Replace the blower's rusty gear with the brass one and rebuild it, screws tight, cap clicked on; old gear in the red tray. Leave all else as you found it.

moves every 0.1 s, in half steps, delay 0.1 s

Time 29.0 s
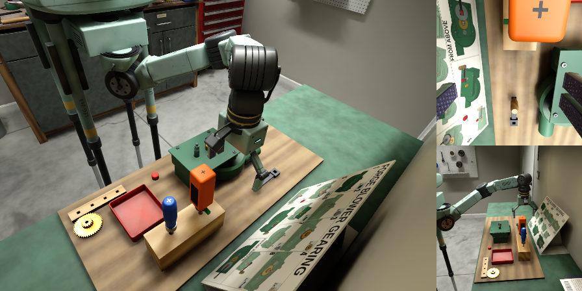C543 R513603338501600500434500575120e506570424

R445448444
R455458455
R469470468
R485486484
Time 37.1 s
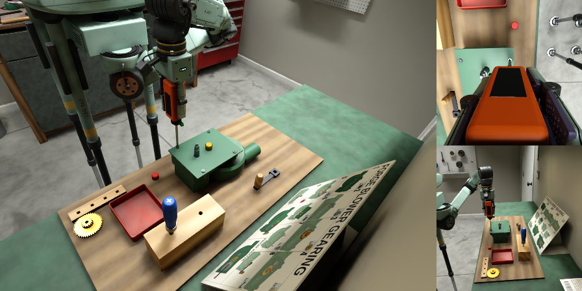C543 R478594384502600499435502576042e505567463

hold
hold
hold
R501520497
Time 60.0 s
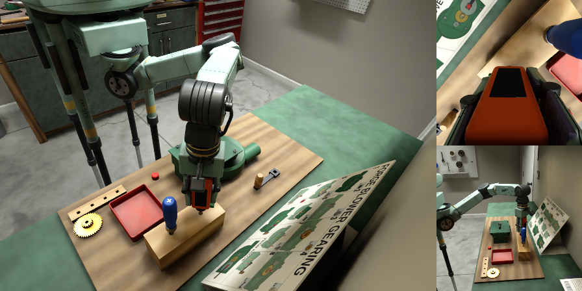C543 R499618333502600501400502507044e506572421

hold
hold
hold
hold
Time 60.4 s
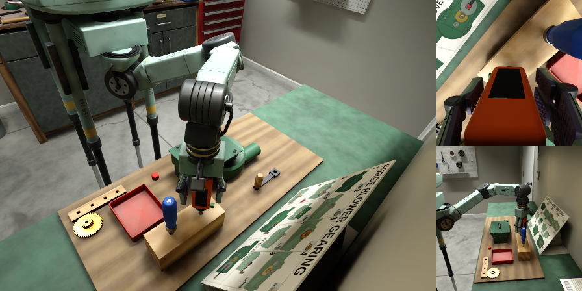C543 R499618333502600501400502507066e506572421

R499500504
R501492525
R504482547
R509474569497500503500
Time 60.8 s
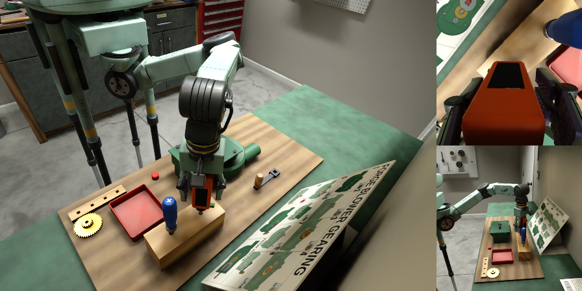C543 R499617336502600501400502507066e507571423

R515474575493500511460
R530482570489500518460
R542492556486500523460
R552506534486500523460
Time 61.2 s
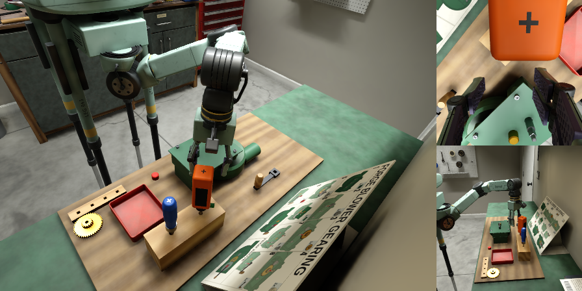C543 R504612352491599492401492508055e511574444

R554516513486500521460
R547528483486502521460
R536538462486500521463
R518546442484500524500
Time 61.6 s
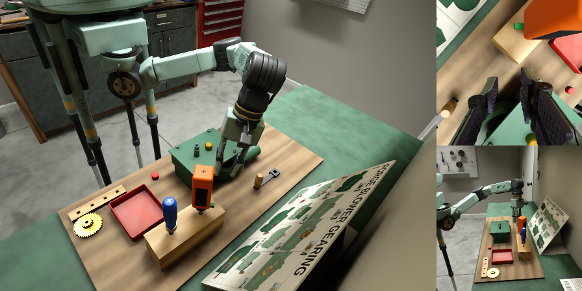C543 R513616351477596483403479510024e514582448

R501548430482500524500
R489540438486500521500
R483528453488500516500
R482514474492500509500
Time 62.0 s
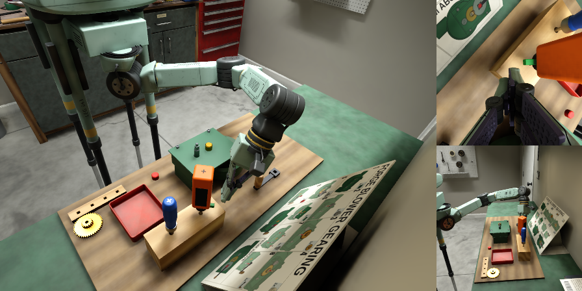C543 R513625339462589474408464512000e516594440

R478506490
R479500498498500501500
R480500502
R486500502
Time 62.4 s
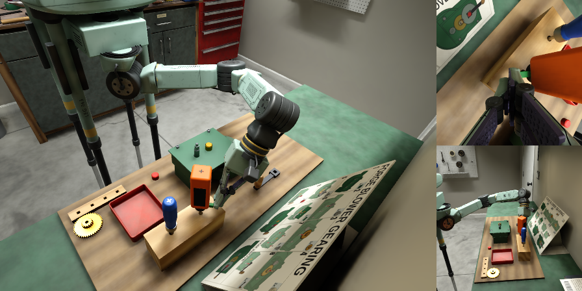C543 R509626337460587471409462514000e517597440

R496500499
R512500498
R525500499
R527500498
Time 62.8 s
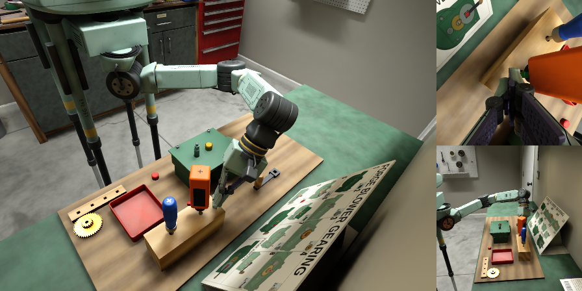C543 R511626336459587471409462514000e517598439

R522500497
R512500498
hold
hold
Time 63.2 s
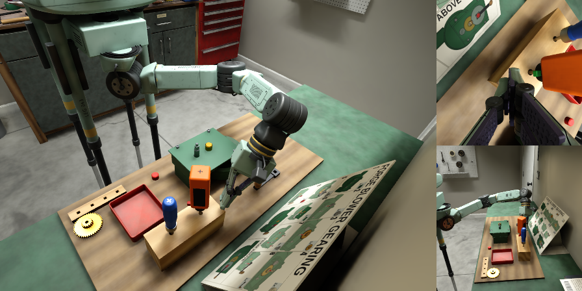C543 R514626336459587471409462514000e517598438

R507490510501506496540
R513480523501512489540
R512470538503520484540
R503468551505524482540
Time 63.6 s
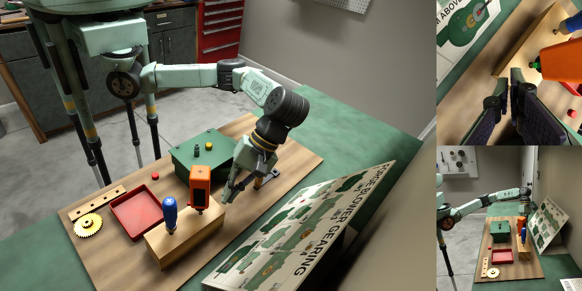C543 R515623340463589475408467521010e516594439

R494466561507528481540
R485468565506530479540
R476472564506530479540
R472478565506530479540
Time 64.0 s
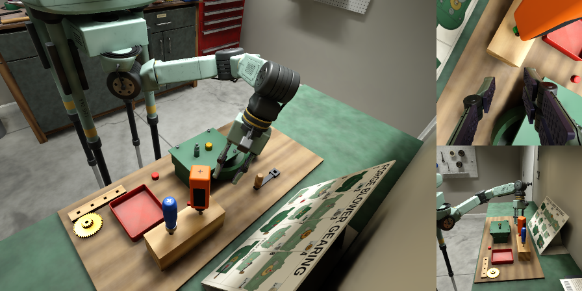C543 R513617352471595484409479536041e515589444

R470480564506530479540
R467484563507530481540e485462547
R463486562507530481537e478450551
R459488563507530481500e477458549
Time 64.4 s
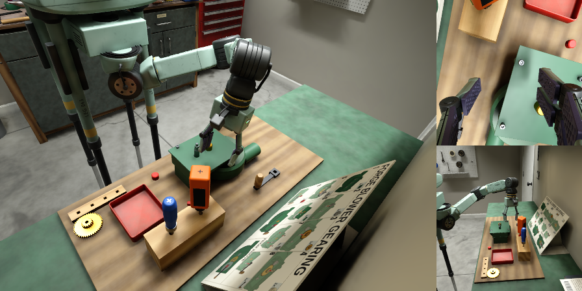C543 R507613365484598493417490555077e513583454

R458490559507528481500
R462492554505526482500
R469494541504520486500
R475496529503516491500
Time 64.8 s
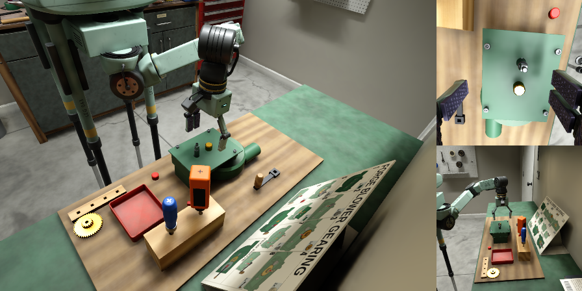C543 R498611378499600498429500571100e509576465

R488500514503508497500
hold
R500500500
hold
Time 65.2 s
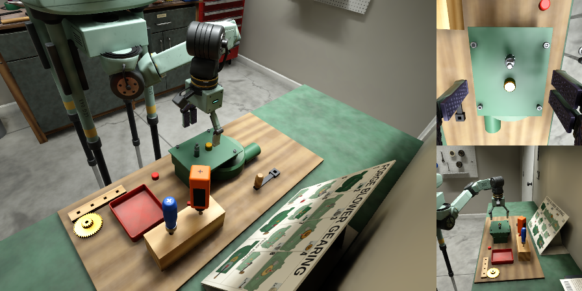C543 R496611380500600500432500573100e508576466

R503502501500500500460
R514518512500500500460
R526538523500500500460
R527554525500500500460
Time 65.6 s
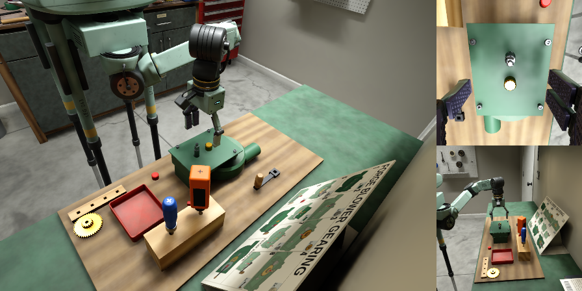C543 R498613381500600500432500573090e508577467

R520558519500500500460
R511550509500500500463
R506538505
R501520502
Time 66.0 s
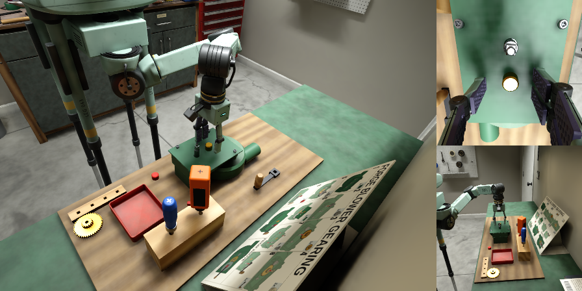C543 R502625385500600500432500573050e509585473

hold
hold
R500498500500500500460
hold
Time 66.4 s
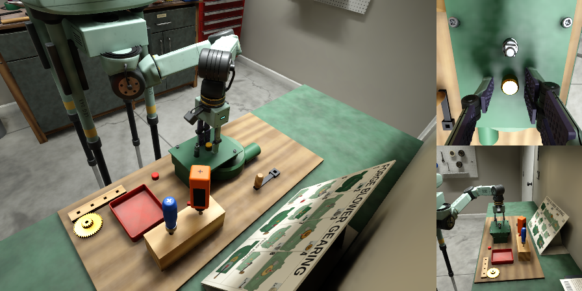C543 R502626385500600500432500573039e509585473

hold
hold
hold
hold
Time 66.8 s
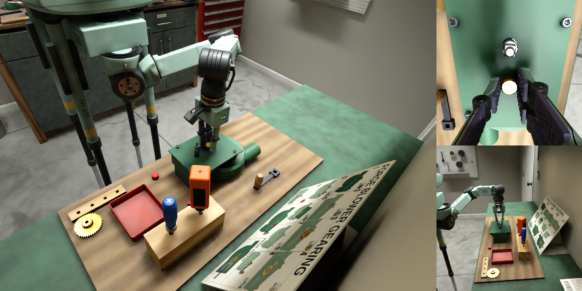C543 R502625385500600500432500574021e509585473

hold
hold
hold
hold
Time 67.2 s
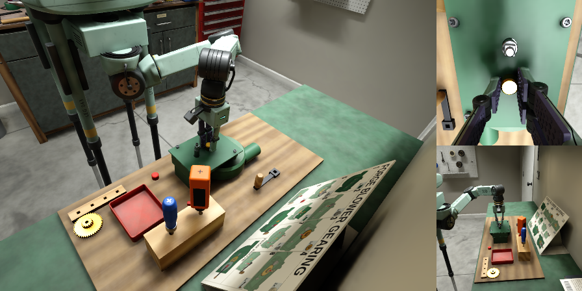C543 R502625385500600500432500574021e509585473

R499496498
R499492498
R500484500
R500474500
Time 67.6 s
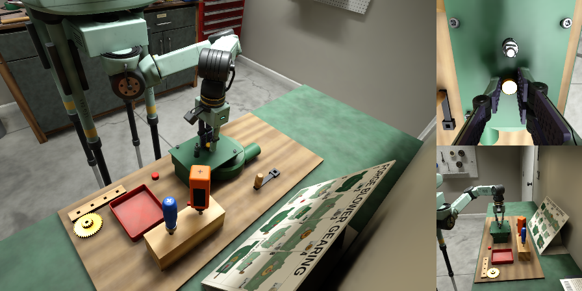C543 R502625385500600500432500574021e509585472

R500464500
R500456500
R500444500
R501434502
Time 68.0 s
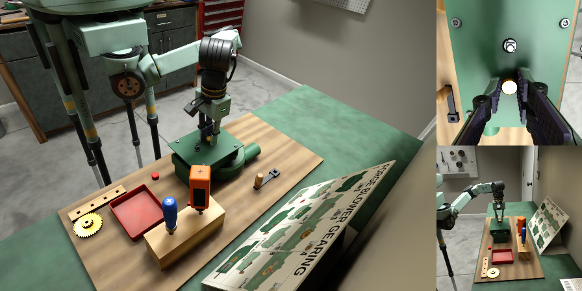C543 R502618385500600500432500573021e509582472

R506448513
R517466526
R532480549e476484549
R542488567e465484569
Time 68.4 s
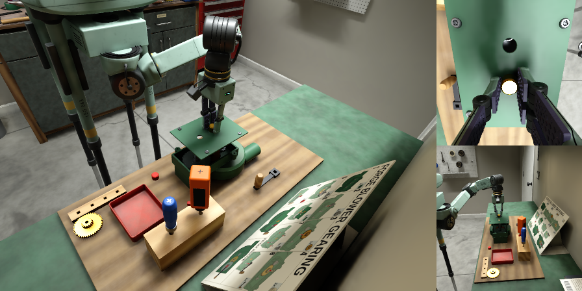C543 R504609389500600500432500574021e507578473

R550496579e465502576
R554506586e457498576
R556514585e458506574
R554520586498500501500e456506568
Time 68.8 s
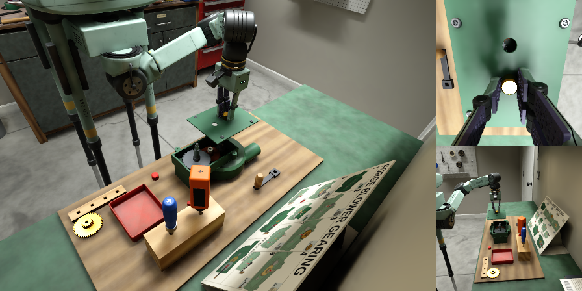C543 R515610406500600500432500574021e499577488

R553528584e454506562
R553534582e462516554
R549542577501498502500e472528544
R550552574e465514542
